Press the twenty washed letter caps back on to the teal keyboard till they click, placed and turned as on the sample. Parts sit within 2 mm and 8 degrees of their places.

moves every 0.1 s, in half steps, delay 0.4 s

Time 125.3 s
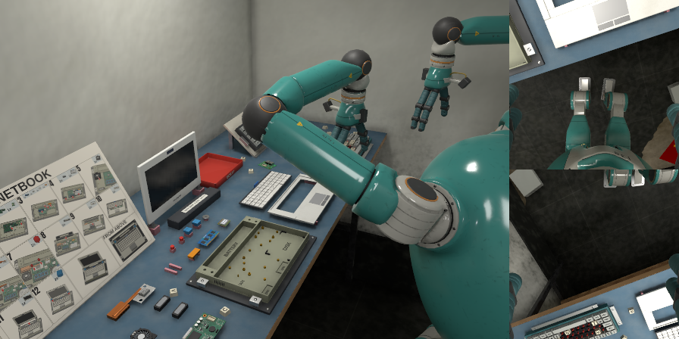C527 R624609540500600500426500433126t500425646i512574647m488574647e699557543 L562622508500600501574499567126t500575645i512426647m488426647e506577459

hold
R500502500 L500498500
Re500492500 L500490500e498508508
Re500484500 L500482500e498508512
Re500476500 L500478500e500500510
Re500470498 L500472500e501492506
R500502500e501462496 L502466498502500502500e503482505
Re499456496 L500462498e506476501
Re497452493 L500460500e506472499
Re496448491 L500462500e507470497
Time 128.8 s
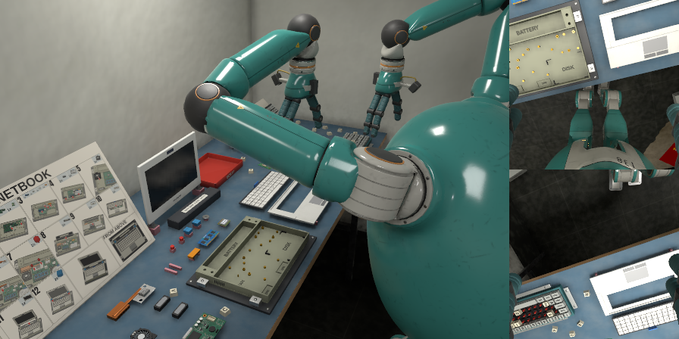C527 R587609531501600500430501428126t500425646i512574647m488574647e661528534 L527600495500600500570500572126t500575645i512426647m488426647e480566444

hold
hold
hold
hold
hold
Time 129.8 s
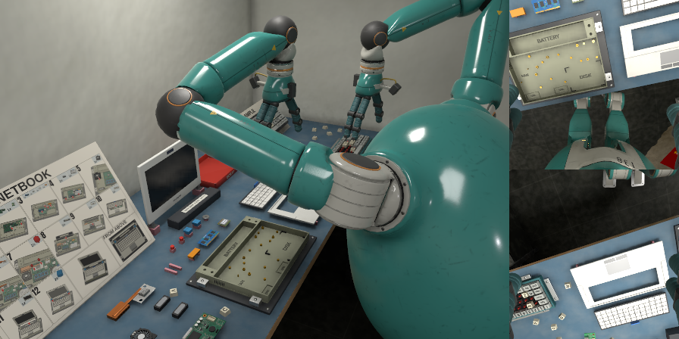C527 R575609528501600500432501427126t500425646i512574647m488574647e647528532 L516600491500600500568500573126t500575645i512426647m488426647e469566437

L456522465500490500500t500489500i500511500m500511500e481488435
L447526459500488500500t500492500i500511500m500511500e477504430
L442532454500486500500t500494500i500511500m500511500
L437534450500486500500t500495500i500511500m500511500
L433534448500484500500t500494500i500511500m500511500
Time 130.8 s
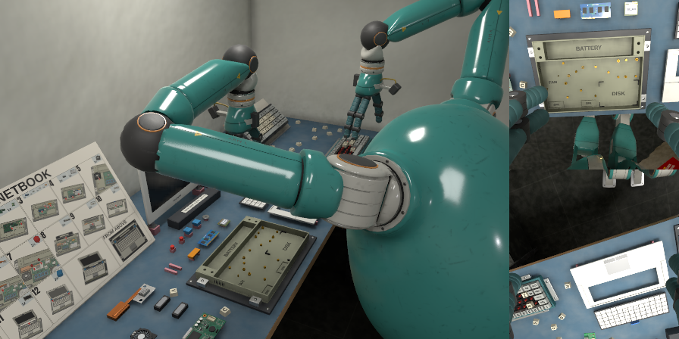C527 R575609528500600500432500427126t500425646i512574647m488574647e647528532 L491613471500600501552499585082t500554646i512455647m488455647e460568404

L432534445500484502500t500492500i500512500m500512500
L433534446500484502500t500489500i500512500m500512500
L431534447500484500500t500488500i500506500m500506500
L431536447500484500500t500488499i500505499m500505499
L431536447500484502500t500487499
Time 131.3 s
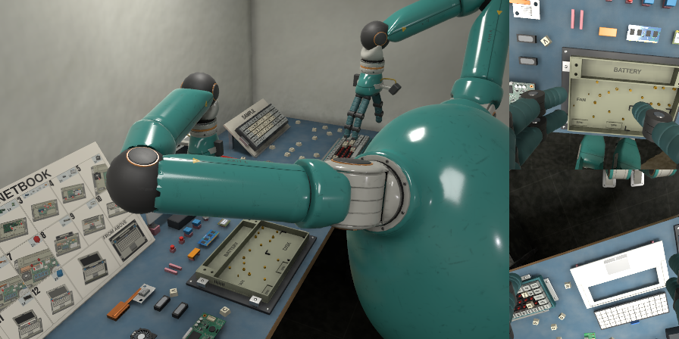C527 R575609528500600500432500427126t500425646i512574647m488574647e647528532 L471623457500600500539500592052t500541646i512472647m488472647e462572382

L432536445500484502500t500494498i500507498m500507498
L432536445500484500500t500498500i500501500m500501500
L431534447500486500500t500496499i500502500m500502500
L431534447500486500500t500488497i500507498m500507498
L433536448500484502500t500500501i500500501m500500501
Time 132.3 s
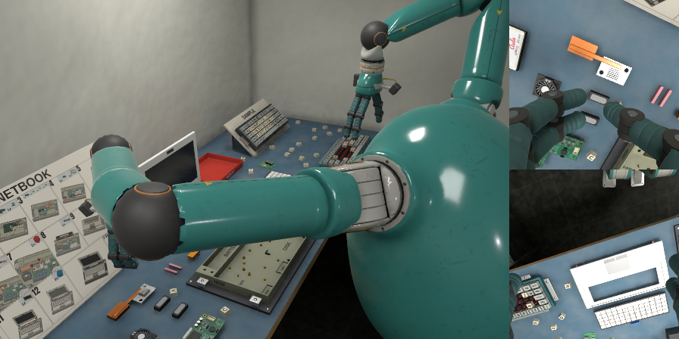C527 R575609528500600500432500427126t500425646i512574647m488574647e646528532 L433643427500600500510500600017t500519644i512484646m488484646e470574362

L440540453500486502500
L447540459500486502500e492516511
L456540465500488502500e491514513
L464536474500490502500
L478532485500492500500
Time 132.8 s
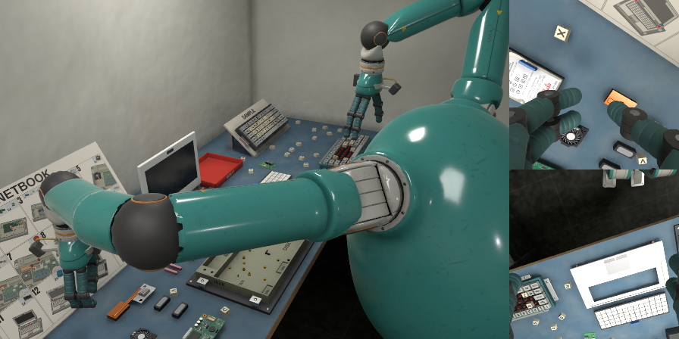C527 R575609528500600500432500427126t500425646i512574647m488574647e646528532 L415653413501600500495500600023t500521645i512481647m488481647e468578363

L491526492500494500500
L498516498
L500506500500498502500
hold
hold
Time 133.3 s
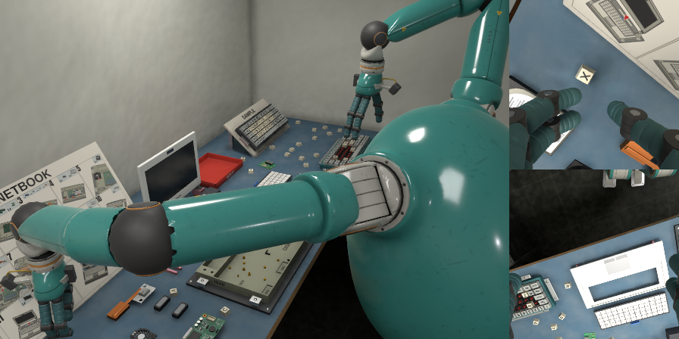C527 R575609528500600500432500427126t500425646i512574647m488574647e647529532 L407663407501600500486500599023t500521645i512481647m488481647e466583366

L490504490500506500500
L482506480500512500500
L487506485
hold
hold
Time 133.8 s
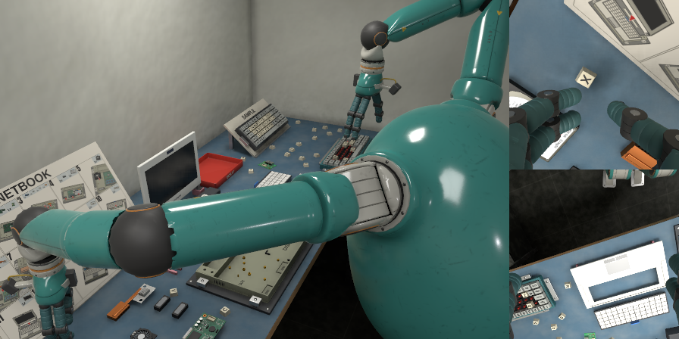C527 R575609528500600500432500427126t500425646i512574647m488574647e647529532 L406664406500600500487500599023t500521645i512481647m488481647e466583366

hold
L500520500t500495500i500505500m500505500
L498538500500502500500
L498534500t500495500i500505500m500505500
L500518500t500495500i500505500m500505500
L502508500t500495500i500505500m500505500
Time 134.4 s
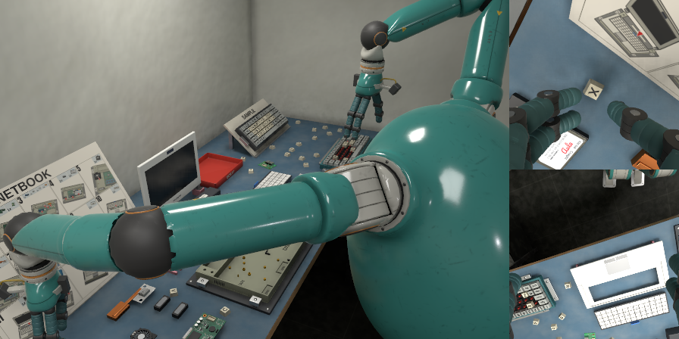C527 R575609528500600500432500427126t500425646i512574647m488574647e647529532 L404665405500600500491500600023t500520645i512481647m488481647e466585367

Lt500495500i500505500m500505500
Lt500500499i500501500m500506500
Lt500500499m500506499
Lt500498499i500502499m500503499
Lt500496499i500503499m500500499
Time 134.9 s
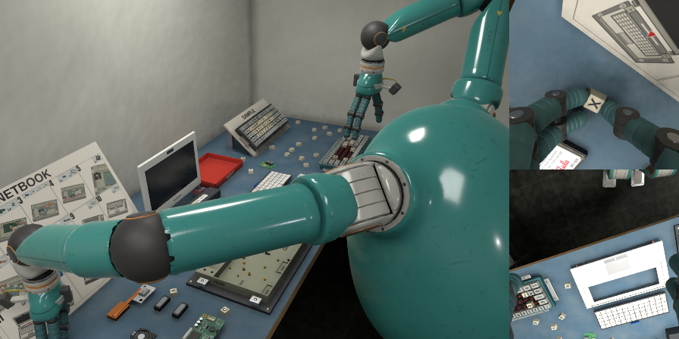C527 R575609528500600500432500427126t500425646i512574647m488574647e647529532 L404671405500600500491500600010t500514646i512487647m488488647e465587368

L500502500
L502484500498498498500
L504460503500494500500
L515434517500486500500
L532422535500474500500
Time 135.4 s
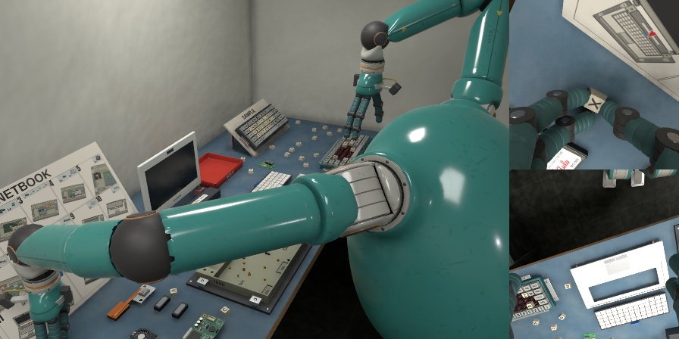C527 R575609528501600500432500427126t500425646i512574647m488574647e647529532 L404671405499600500491500600006t500514645i512488647m488494646e465587368

L555432560500466500500
L573452580500462498500
L581468592500460498500
L584480597500460500500
L584486597500460500500e486498528
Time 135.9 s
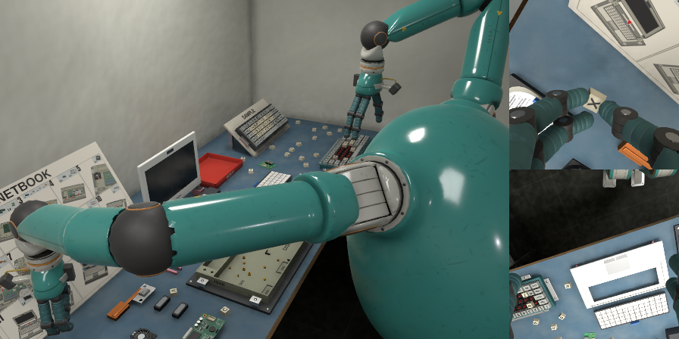C527 R575609528501600500432501427126t500425646i512574647m488574647e647529532 L408658409500600500480500598006t500513645i512487647m488493646e467581365

L584490597500460498500e482502539
L586492597500460498500
L586494597500458500500
L585498595500458500500
L584496597500460500500
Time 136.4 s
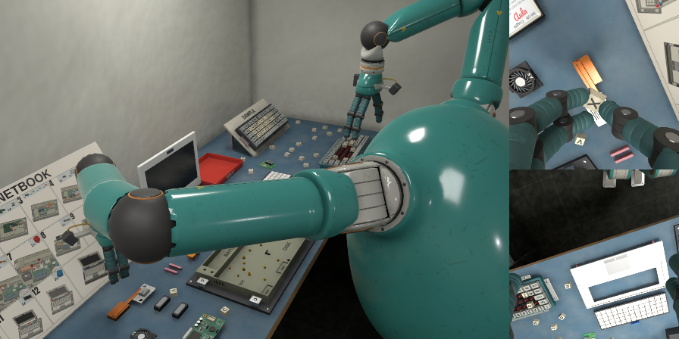C527 R575609528501600500432501427126t500425646i512574647m488574647e647529532 L430649433499600500446500584006t500513645i512487647m488493646e466577368

L586496597500460500500e480516588
L586498597500460500500e485512595
L584498597500460500500
L584498597502458498500
L586500597502458498500
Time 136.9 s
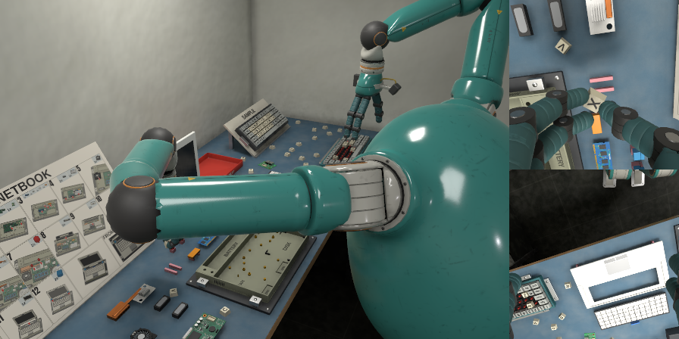C527 R575609528501600500432501427126t500425646i512574647m488574647e646528532 L456647462500600500417500556006t500513645i512487647m488493646e459583390

L586500597500460500500
L584500597500460500500
L582500596502460500500
L576500587502464500500e540498602
L566498575500468502500
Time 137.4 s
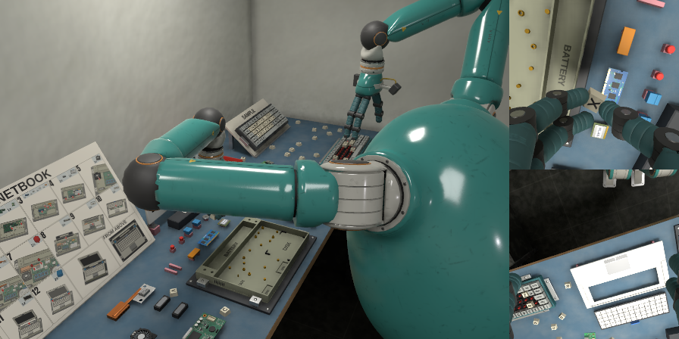C527 R575609528501600500432501427126t500425646i512574647m488574647e646528532 L478647486501600500403500524006t500513645i512487647m488493646e458586413

L548498555500474500500
L532500535502482500500
L515500517
hold
hold
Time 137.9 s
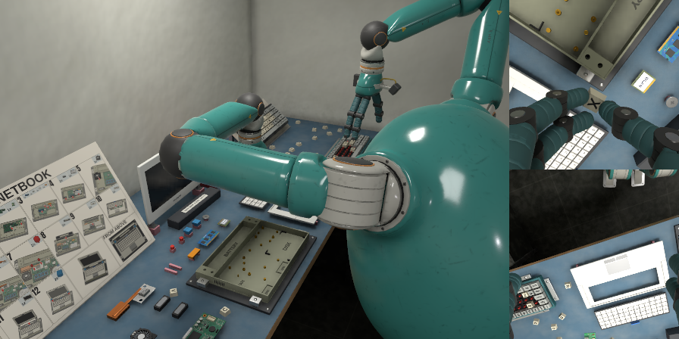C527 R575609528501600500432501427126t500425646i512574647m488574647e646528532 L500647510500600499401500489006t500513645i512487647m488493646e468587442

hold
B500499500
B500497499
B501493498
B502489496
B502486495
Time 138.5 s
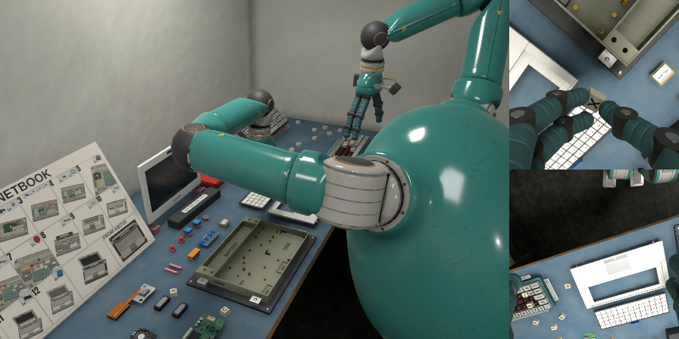C527 R575609528501600500432501427126t500425646i512574647m488574647e647528532 L505647515500600500402500481006t500513645i512487647m488493646e471588448

B502483495
B503480494
B503477492
B504474491
B504471491
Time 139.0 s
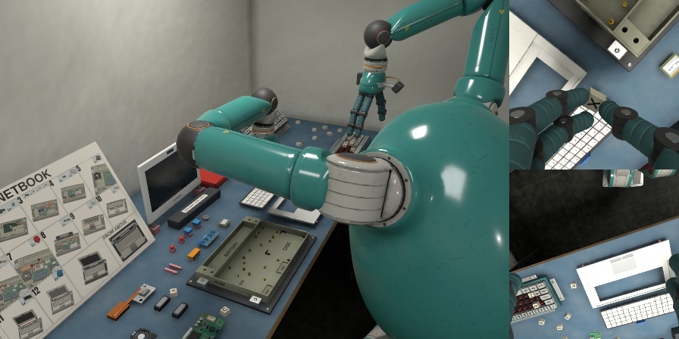C527 R579609533501600500431501428126t500425646i512574647m488574647e652528536 L509647521500600500402500483006t500513645i512487647m488493646e475588454

B504469490
B504467489
Li500505498 B505466489
B505464489
B505463488
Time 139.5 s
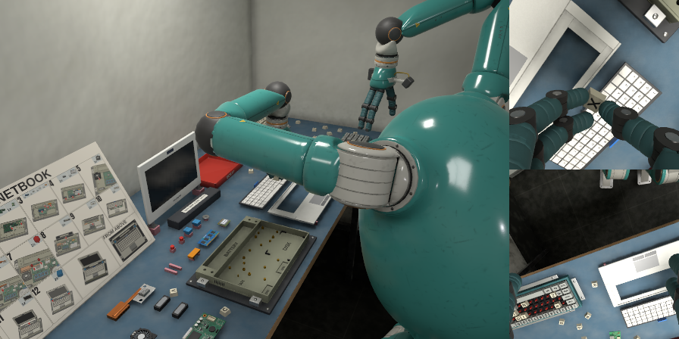C527 R589609543501600500429501429126t500425646i512574647m488574647e661528544 L518647533500600500401500485006t500513645i512487647m488493646e482588467

B505462488
B505462487
B505462487
B505462488
B505462488
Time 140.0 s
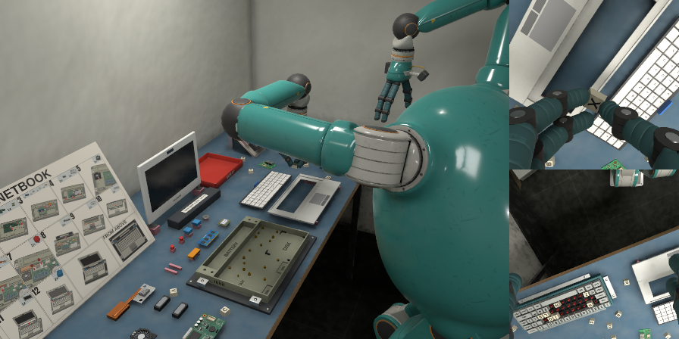C527 R605609559501600500426501433126t500425646i512574647m488574647e677528557 L534647552500600500401500490006t500513645i512488647m488493646e495588487

B505463488
B505465488
B505466489
B505468490
B504470490
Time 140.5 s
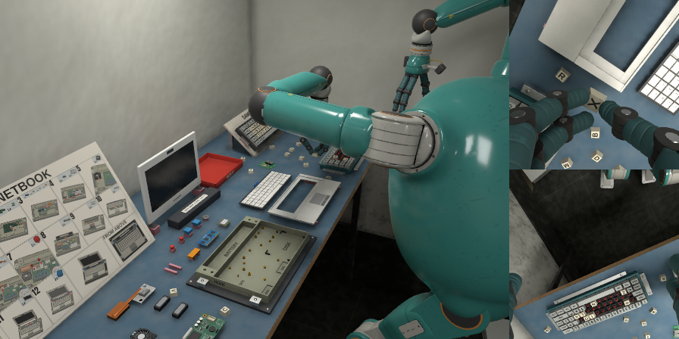C527 R625609577501600500423500437126t500425646i512574647m488574647e698528572 L554647574500600500400500495006t500513645i512488647m488493646e513588513

B504472491
B503474492
B503477493
B503481494
B503484495
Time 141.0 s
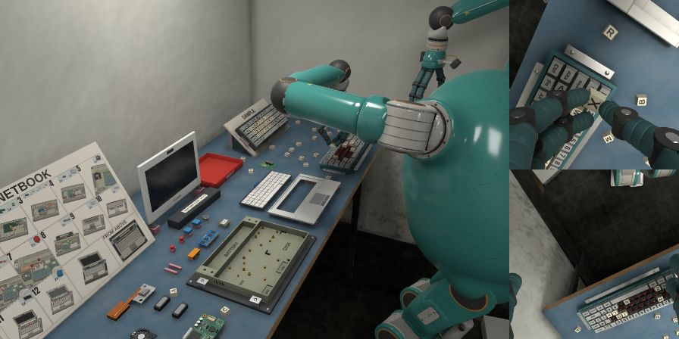C527 R641609590500600500420500440126t500425646i512574647m488574647e714528582 L570647590500600500400500499006t500513645i512488647m488493646e526588531

B502487495
B501491496
B500494498
hold
hold
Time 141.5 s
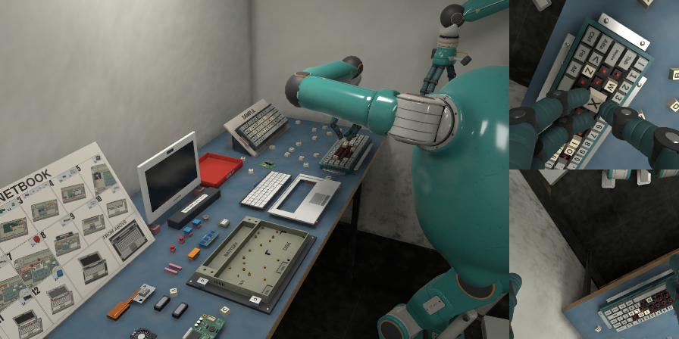C527 R652609598500600500419500442126t500425646i512574647m488574647e723528588 L580647600500600500400500502006t500513645i512488647m488493646e534588541

hold
L498516500
L500532498
L501550496500498500500
L499556496
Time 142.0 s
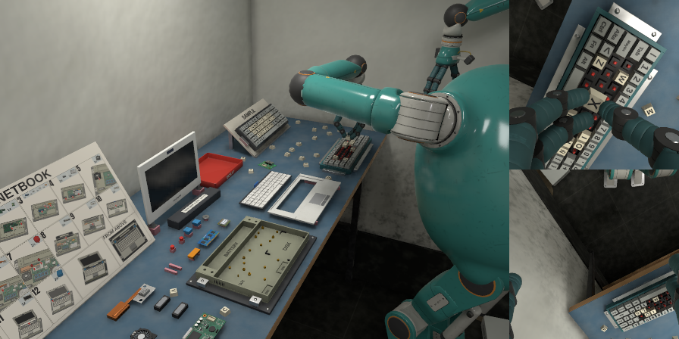C527 R654609600500600500418500442126t500425646i512574647m488574647e724528588 L582647601500600500400500502006t500513645i512488647m488493646e536588542

L498548498500498500500
L500532500500498500500
L500518498
hold
hold
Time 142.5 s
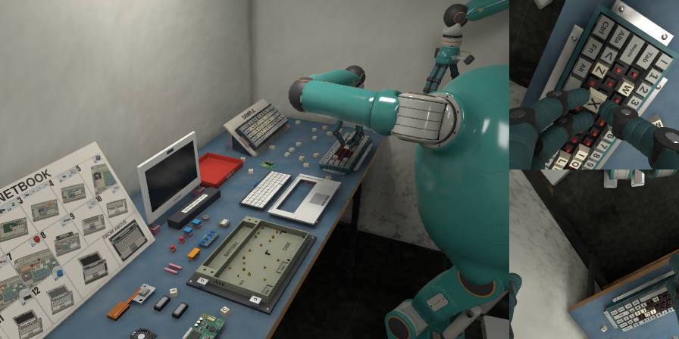C527 R654609600501600500418501442126t500425646i512574647m488574647e724528588 L582658601500600500400500501006t500513645i512488647m488493646e535594542

hold
L502508498500504500500t500499500i500502499
L503516496500508500500t500501500i500501500
L503512496500508500500t500501500i500498500m500498500
Lt500503500i500497500m500497500
L500500500500500500500t500504500i500496500m500495500
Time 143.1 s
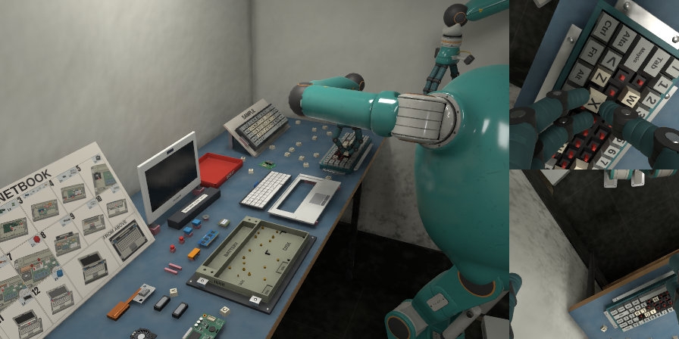C527 R654609600501600500418500442126t500425646i512574647m488574647e724528588 L582661601500600500400500500006t500513645i512488647m488493646e535595541

L500500500501498496500t500506500i500494500m500490501
L505494495500500482500
L508490491498500469500
L505492495499500475500m500497500
hold
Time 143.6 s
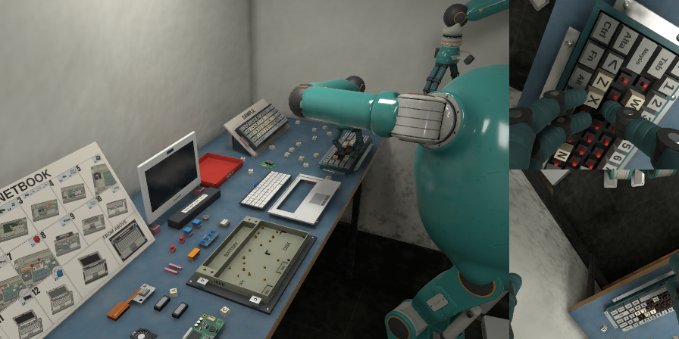C527 R654609600501600500418500442126t500425646i512574647m488574647e724528588 L582663600500600500400500505012t500516646i512485647m488490646e536596541

Lm500499500
hold
L502500498
L512502500
L522504502
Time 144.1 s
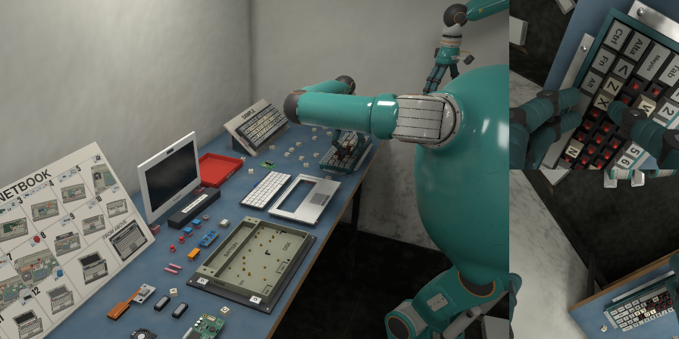C527 R654609599501600500418501442126t500425646i512574647m488574647e724528588 L584662599517599499402517505023t500521646i512480647m488481647e532599537

L516504503
L504508501
L498522500
L496534499
L498534500
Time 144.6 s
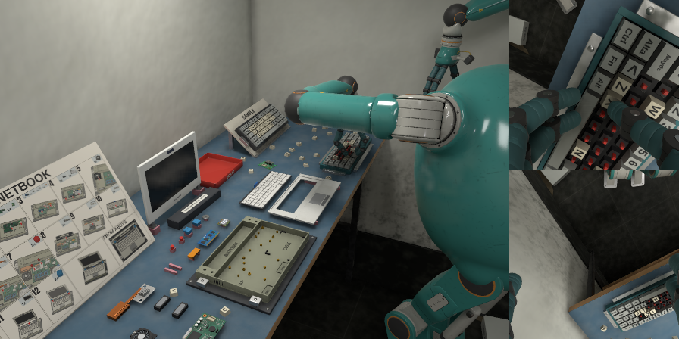C527 R654609600501600500418500442126t500425646i512574647m488574647e724528588 L587662599517599499402517505023t500521646i512480647m488481647e533600538

L504530499t500506503
L506528499t500508504
Lt500510505
L506524499t500511506
L502508500t500512506
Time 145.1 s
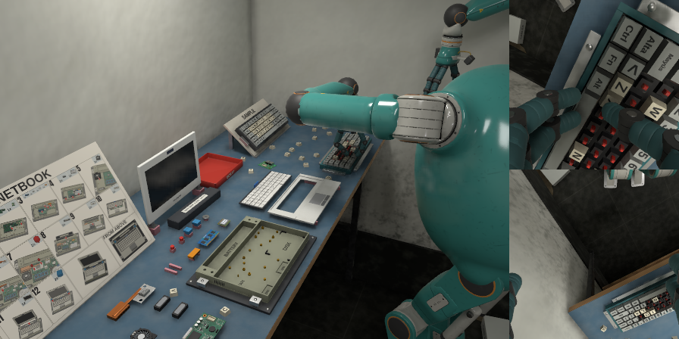C527 R654609599501600500418501442126t500425646i512574647m488574647e724528588 L585664599515599500401515504017t500515642i512480647m488481647e533600538

L492488498t500513506
L463466490500502498500t500512505
L435448479500502500500t500509503
L415452456500504502500t500497499
L409468437t500493497
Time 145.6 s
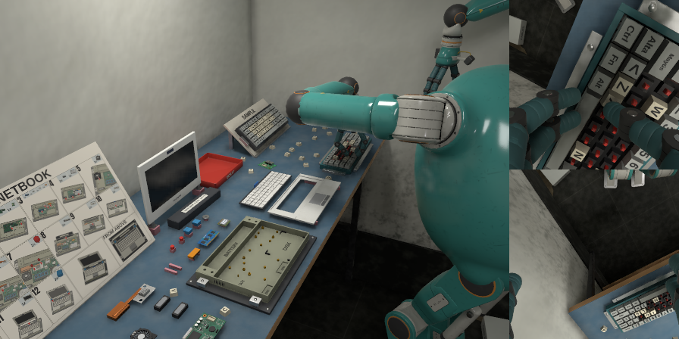C527 R654609600501600500418500442126t500425646i512574647m488574647e724529589 L585662599516599499401516505023t500521646i512480647m488481647e533600538

L407478424500504502500
L411484417500504502500
L416488411500504502500
L419492408498504502500
L421494404498504502500t500499500
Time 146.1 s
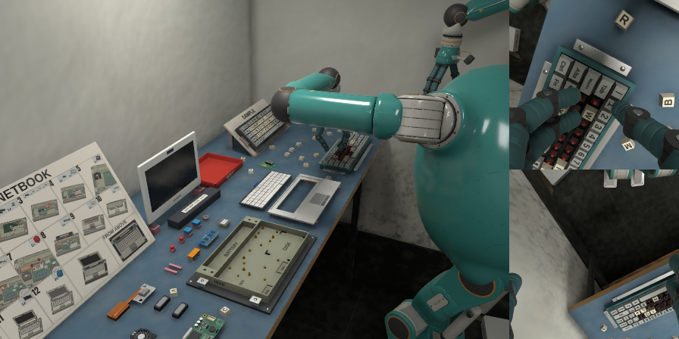C527 R654609600500600500418500442126t500425646i512574647m488574647e724528588 L565652588514599500401514507026t500523647i512480647m488481647e523593525

L424496403500504502500e486468389
L426496401500504502500e496462391
L429496400500504502500
L431498398499502504500
L435498399499502504500
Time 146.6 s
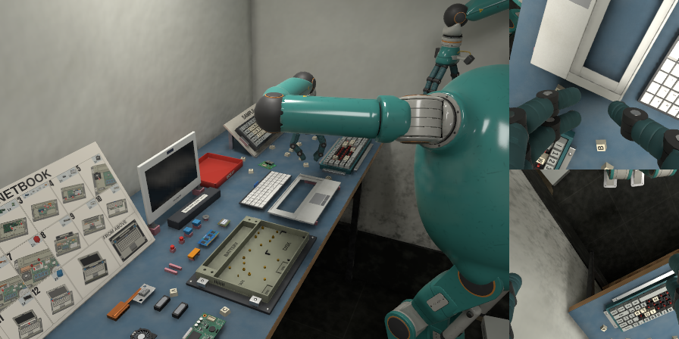C527 R654609600500600500418500442126t500425646i512574647m488574647e724528588 L540649561512599499401512511023t500521646i512480647m488481647e511586489

L435498397500504502500
L436498395500504502500
L440500392500504502500
L443502390500504502500
L443500390499504504500
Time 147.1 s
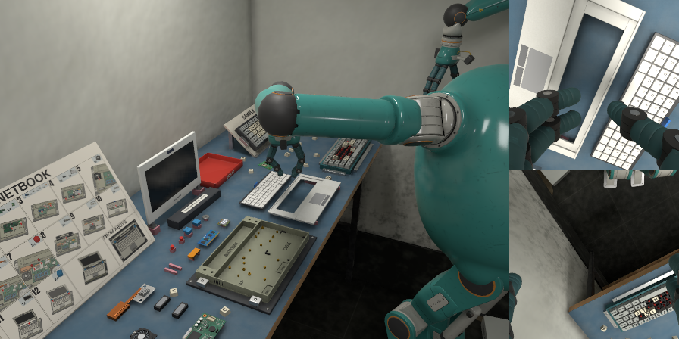C527 R654609600500600500418500442126t500425646i512574647m488574647e724528588 L523649536509600499401509514023t500521646i512480647m488481647e514577465

L445500391499504504500
L447502389502504502500
L449504388502504502500e544470462
L452504386500504502500
L456504387499504504500
